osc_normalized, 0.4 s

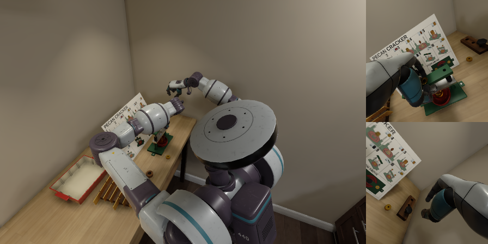R 840 -510 233, 35 -14 -93, 87 42 27, 14, tips 21 34 153, 23 82 154, 9 54 93. L 693 -250 162, 3 -5 -100, -93 -37 -1, 13, tips 24 -35 133, 26 -81 135, 9 -56 78. Base. Camera -61 406 1011, 51 -59 -63, -73 -68 6

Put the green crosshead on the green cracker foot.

[0.000, 0.000, 0.000, 0.000, 0.000, 0.000, 0.77, 0.000, 0.000, 0.000, 0.000, 0.000, 0.000, 0.000, 0.000, 0.000, -0.001, 0.000, -0.045, 0.006, 0.007, 0.001, 1.00, 0.009, -0.006, -0.005, 0.000, 0.000, 0.000, 0.000, 0.000, 0.000, 0.000, 0.000, 0.000]
